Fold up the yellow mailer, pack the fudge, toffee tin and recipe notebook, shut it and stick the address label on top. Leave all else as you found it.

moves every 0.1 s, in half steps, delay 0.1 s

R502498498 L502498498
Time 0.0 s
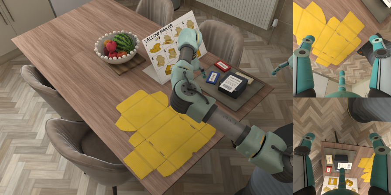C549 R646720457500600500406500467142t500418647i571541647m429541647e715676459 L528712457500600500594500533142t500582647i571459647m429459647e517659387

R502492498 L502492498
R502480498e498484500 L502480498e505484507
R502466498e498470500 L502466498e505472507
R502462498e498464500 L502462498e503466508
R502474498 L502474498
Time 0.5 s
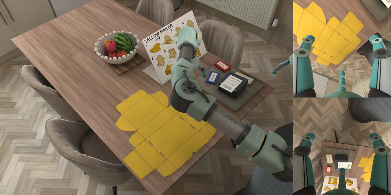C549 R646717457500600500406500467142t500418647i571541647m429541647e715673459 L528709457500600500594500533142t500582647i571459647m429459647e518657387

L501488496
hold
hold
hold
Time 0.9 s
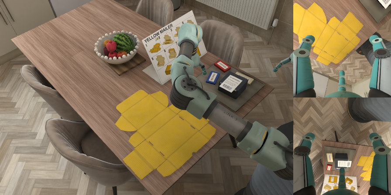C549 R646714457500600500406500467142t500418647i571541647m429541647e715670459 L528706457500600500594500533142t500582647i571459647m429459647e517654387

hold
hold
B503504505
B509513516
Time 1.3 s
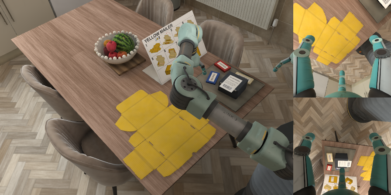C549 R646714457500600500406500467142t500418647i571541647m429541647e715670459 L528706457500600500594500533142t500582647i571459647m429459647e517654387

B516525530
B523536543
L484506499 B528544554
B531550561
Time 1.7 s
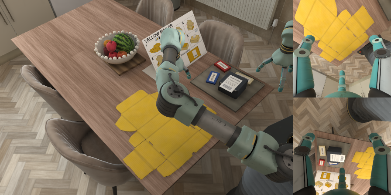C549 R622714460500600500409499458142t500418647i571541647m429541647e694670467 L504706448500600500591501543142t500582647i571459647m429459647e504654380

B533553564
B532552563
B529548558
B525541550
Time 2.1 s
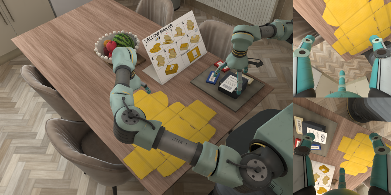C549 R575714458500600500419500442142t500418647i571541647m429541647e646670479 L461707426500600500581500558142t500582647i571459647m429459647e474653358

B521532539
B514521526
hold
hold
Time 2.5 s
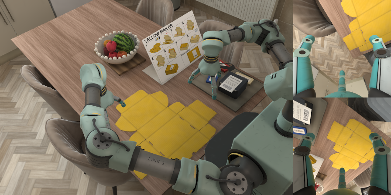C549 R549714453501600500425501434142t500418647i571541647m429541647e614670482 L439707409501600500575499566142t500582647i571459647m429459647e457653341

hold
hold
hold
hold
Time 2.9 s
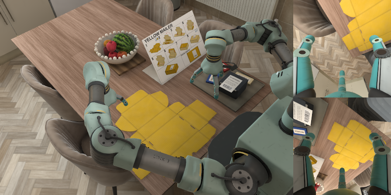C549 R552714454500600500425500434142t500418647i571541647m429541647e614670482 L442705410500600500575500566142t500582647i571459647m429459647e457653341

hold
hold
hold
hold
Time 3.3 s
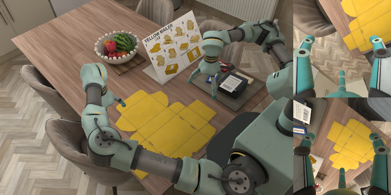C549 R550714453500600500425500434142t500418647i571541647m429541647e613670482 L440706410500600500575500566142t500582647i571459647m429459647e457654341

hold
hold
R500498498
hold
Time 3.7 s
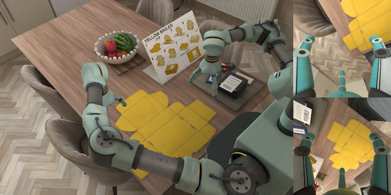C549 R551714454500600500425500434142t500418647i571541647m429541647e613670482 L440706410500600500575500566142t500582647i571459647m429459647e457654341

hold
hold
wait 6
Lt500494503i497501502m503502502
Lt500466510i483508507m516510507
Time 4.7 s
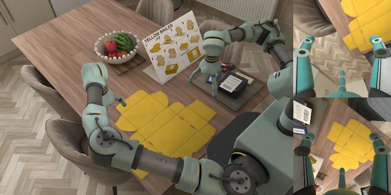C549 R551714454500600500425500434142t500418647i571541647m429541647e613670482 L440706410500600500575500566142t500582647i571459647m429459647e457654341

Lt500434508i463518510m536521510
Lt500411492i453523508m546527508
Lt500417474i457522503m542525503
Lt500448475i473514499m526515499
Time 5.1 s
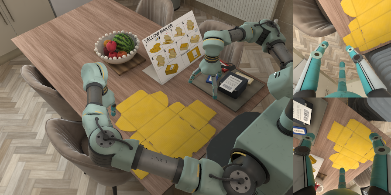C549 R551714454500600500425500434142t500418647i571541647m429541647e613670482 L440706410500600500575500566042t500504652i534476657m465480657e457654341

hold
Lt500495496i494503498
Lt500508506i490507491m507504492
Lt500517511i496505476m508505476
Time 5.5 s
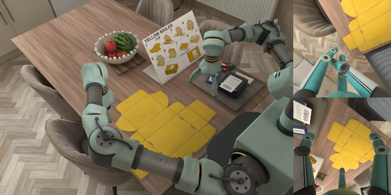C549 R551714454500600500425500434142t500418647i571541647m429541647e613670482 L440706410500600500575500566030t500469632i514487655m484491655e457654341

Lt500525513i503502460m502501459
Lt500524511i509498465m493495461
Lt500520509m492493474
Lt500514506i501497487m499496489
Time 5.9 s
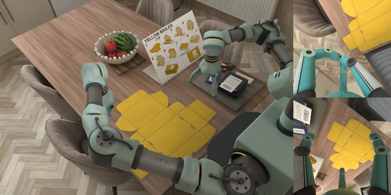C549 R551714454500600500425500434142t500418647i571541647m429541647e613670482 L440706410500600500575500566011t500491644i514493617m486494616e457654341

Lt500505501i502498494m498498497
Li502499497m499499498
R499516484502496502500t500508500i493496500m507496500 L516512510501492496500
R491552459507490503500t500512500i490494500m510494500 L539540530501476492500
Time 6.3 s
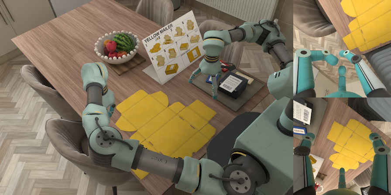C549 R551714454500600500425500434142t500418647i571541647m429541647e613670482 L440706410500600500575500566009t500500647i516490608m484491609e457654341

R484584436509484503500t500511500i490494500m510494500 L562568549502460486500
R480602422511482502500t500509499i491495499m509495499 L572582560501452482500
R479604420511482504500t500506500i491495500m509495500 L574586561503450481500
R479604418511482506500t500505500i491495500m510495500 L576584561503450481500
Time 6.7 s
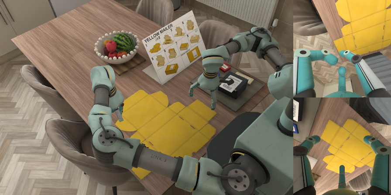C549 R548729443498600505431503427117t500433647i557533647m443533647e606678481 L450718419509600502558494582010t500500647i517490609m484490608e457661346

R481604418509480507500t500505500i490494500m510494500 L578584561503450481500
R481604418509480505500t500507500i490494500m510494500 L578582561503450481500
R481604418511480504500t500508500i490494500m510494500 L576584561503450481500
R479604420511482504500t500508500i490494499m510494499 L576584561503450481500
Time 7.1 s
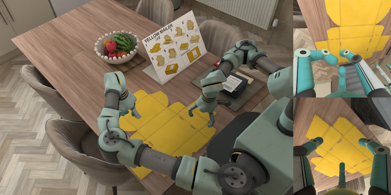C549 R544747430495599511440506420094t500440647i546526647m454526647e594691476 L464733430518598507530488595010t500500647i517490609m484490608e458674354

R479604420511482504500t500508500i490494495m510494495 L576584559503450481500
R481604420511482504500t500508500i490494491m510494491 L576584559503450481500
R485584433509484505500t500509500i489494487m510494487 L576584559503450481500
R491548459t500511495i496498494m504498494 L576584561503450481500
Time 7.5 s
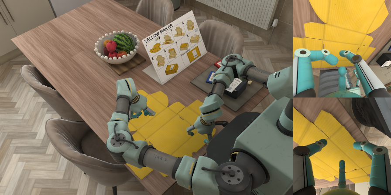C549 R540766416491598517449510415067t500450647i533519640m467519640e581703467 L477748441526595515499485599010t500500647i517490609m484490608e462688360

R498516484t500512491i497498494m503498494 L576584561503450481500
Rt500512489 L576584561503450481500e552592534
Rt500510493i497498498m503498498 L565568551504460485500
Rt500509499i491495495m509495495 L541540530503476491500
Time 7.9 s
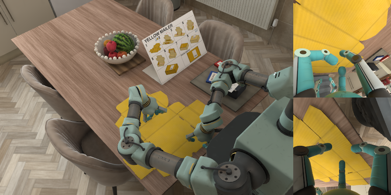C549 R539770413489598518451511413050t500465637i528516633m472516633e578707463 L490763452531592525468485594010t500500647i517490609m484490608e469703366

Rt500499500i500501500m500501500
Rt500499497i501501500m499501500 L504500499
R502498498t500497497i504503502m496503502
Rt500500498 L500498498500500500500
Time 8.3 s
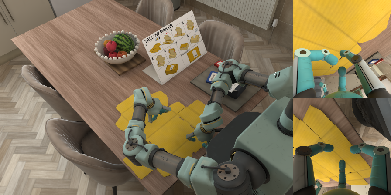C549 R539770413489598518451510413045t500468635i526515632m474515632e578707463 L493767455531591528461485591010t500500647i517490609m484490608e473709368

Rt500500499
Rm499500500
hold
L504496497
hold
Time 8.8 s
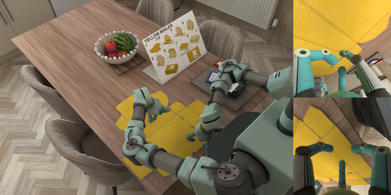C549 R539770413489598518451510413047t500468633i527516632m473516632e578707463 L493767455531591528461486591010t500500647i517490609m484490608e473709368

R502496498
hold
hold
R502508498e500498502 L496532499
R500520500500498500500e502502502 L494564499
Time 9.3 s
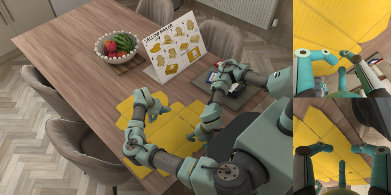C549 R539770412489598518451510413047t500468633i527516632m472516632e578707463 L493767455531591528461486591010t500500647i517490609m484490608e473709368

R500528500e504508499 L494574499500498500500
R498530500e504508499 L498554500
R498530500e504510497 L500536500
R500528500e504510497 L502528498
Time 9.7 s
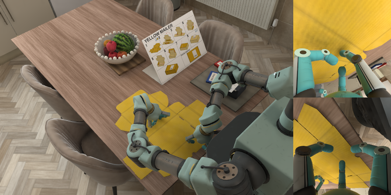C549 R539775413489598518452511413047t500468633i527516632m472516632e578708463 L491778455531591528460486591010t500499646i517490609m484490608e476714368

R500520500e504508499 L503526493500500500500
R500510500e502502502
hold
Lt500504503
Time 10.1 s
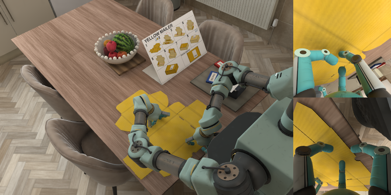C549 R539779413489598518452510413047t500468633i527516632m472516632e578709463 L491778456531590530461484590011t500497645i517490609m484490608e476715369

Lt500505503
Lt500506504
hold
R500500500
R498508502 L505528491t500507505
R497516505 L505532491
R493514509 Lt500508505
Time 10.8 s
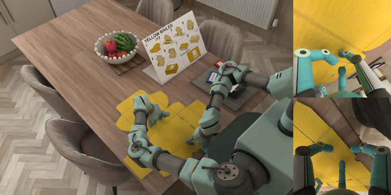C549 R538779413489598518452510413047t500468633i527516632m472516632e578709463 L491778456532590530460484590012t500497644i517490609m484490608e476715369

R490506514 L504532489t500509506
R486500514500498502500 Lt500510506
R486498514i501500500 Lt500511507
hold
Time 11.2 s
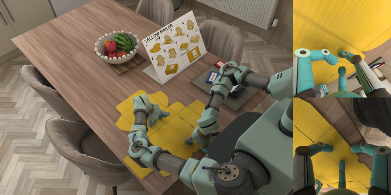C549 R537781414489598517453510413049t500468633i529517632m472516632e579710463 L491778456532590530460484590012t500497644i517490609m484490608e477715369

R493498509 Lt500512507
R495492507i496498500 Lt500512507
R497484507i494498500 Lt500513507
R497474505e493476505
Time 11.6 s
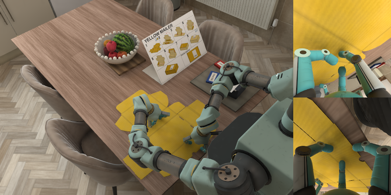C549 R536780415489598517453510412051t500468633i533518634m472516632e579710463 L491778456532590530460484590011t500497645i517490609m484490608e477715369

R497468505i491497498 Lt500514508
R495462505i490496497
R495460507500502500500 Lt500515508
R495470507i489495496 Lt500516508
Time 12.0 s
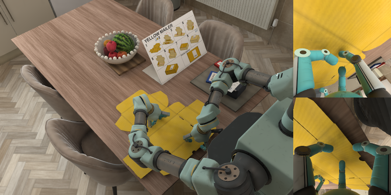C549 R536775415489598518453510412051t500468633i533518634m472516632e578706464 L491778456532590530460484590011t500497645i517490609m484490608e477715369

Ri488495496
R495494505i488495495 Lt500517508
Ri487494495
Lt500517508
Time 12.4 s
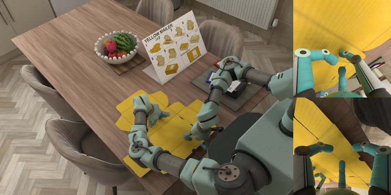C549 R536772415489598517453510412050t500468633i531518634m472516632e578704465 L491778456532590530460484590011t500498646i517490609m484490608e477715369

R493494507i487494495 Lt500518508
R491478509i486494494
R488458514 Lt500518509
R485438519
R480426525i485494493 Lt500518509
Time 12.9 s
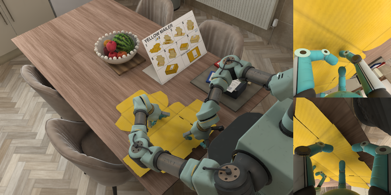C549 R536769416489598517453510412050t500468633i531517633m472516632e577702465 L491778456532590530460484590010t500499646i517490609m484490608e477715369

R473414533 Lt500519508
R466404542i485494494 Lt500520508
R455400552 Lt500520508
R447400561i486495495 Lt500519508
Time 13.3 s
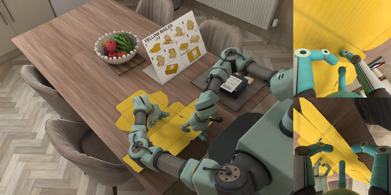C549 R533755419489598517453510412048t500468633i529516631m472516632e577692468 L491778455532590530460484590010t500499646i517490609m484490608e477715369

R438406570i487495496
R433414577i489496498
R432428582i492499501
R434440579i496501504 Lt500518508
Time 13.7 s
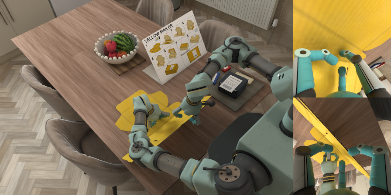C549 R523738429489598517453510412042t500468633i520511626m472516632e578679470 L491778455532590530460484590010t500500646i517490609m484490608e477715369

R439452574i500503506
R445462565i504504507
R462478544i506505507
Ri508505506
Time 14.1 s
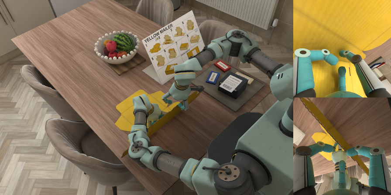C549 R513729441489598517452510413041t500468633i517512629m472516632e578671470 L491778456532590530460484590010t500499646i517490609m484490608e477715369

Ri507505505
Ri506505504
Ri505505503
Ri503501500
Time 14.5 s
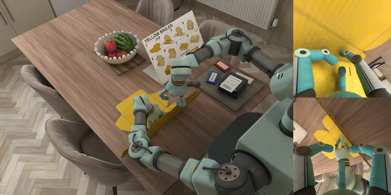C549 R510727444489598517452510413047t500468633i526516634m472516632e577670469 L491778456532590530460484590010t500499646i517490609m484490608e477715369

Ri500499498
R500500502i499498498 Lt500519508
hold
hold
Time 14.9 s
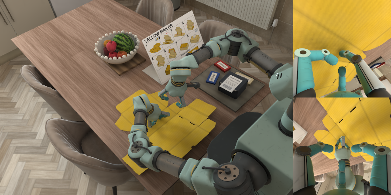C549 R510728444489598518452510413048t500468633i528517633m472516632e577670469 L491778456532590530460484590010t500499646i517490609m484490608e476715369

Lt500518508
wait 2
R531528467505500503500 Lt500518509
R562556432509500505500
R588580403511500508500
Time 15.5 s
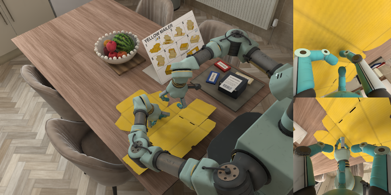C549 R513730442488597519452511413048t500468633i528516633m472516632e577671470 L491778456532590530460484590010t500499645i517490609m484490608e476715369

R591582399513500508500
R588586401513500508500
R579588411511500506500
R563594427509500505500 Lt500517508
